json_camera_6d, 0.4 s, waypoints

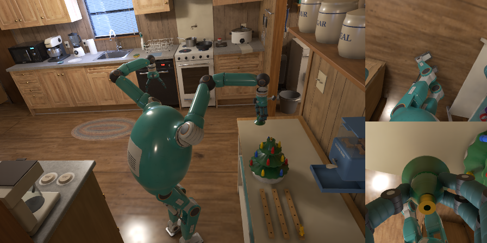R 452 -24 1361, 12 84 53, 15 52 -84, 26, tips 0 -23 145, 12 21 146, -12 20 146. L -215 -266 1864, 11 84 52, 99 -15 3, 126, tips 0 75 145, 12 -74 147, -12 -74 147. Base. Camera 1000, -12 -84 -53
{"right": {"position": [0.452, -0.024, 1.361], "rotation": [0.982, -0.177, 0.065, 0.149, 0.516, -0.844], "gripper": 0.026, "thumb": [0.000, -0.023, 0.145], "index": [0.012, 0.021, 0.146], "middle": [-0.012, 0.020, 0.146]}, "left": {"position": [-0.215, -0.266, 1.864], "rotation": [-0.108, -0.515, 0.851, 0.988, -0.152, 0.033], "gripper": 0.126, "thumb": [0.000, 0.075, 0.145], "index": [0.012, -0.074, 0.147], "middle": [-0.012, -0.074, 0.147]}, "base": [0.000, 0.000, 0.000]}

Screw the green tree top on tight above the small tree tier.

{"right": {"position": [0.446, 0.001, 1.215], "rotation": [0.930, -0.278, 0.242, 0.351, 0.466, -0.812], "gripper": 0.012, "thumb": [0.000, -0.001, 0.135], "index": [0.012, 0.004, 0.140], "middle": [-0.012, 0.003, 0.140]}, "left": {"position": [-0.215, -0.266, 1.863], "rotation": [-0.108, -0.515, 0.850, 0.988, -0.152, 0.033], "gripper": 0.126, "thumb": [0.000, 0.075, 0.145], "index": [0.012, -0.074, 0.147], "middle": [-0.012, -0.074, 0.147]}, "base": [0.000, 0.000, 0.000]}
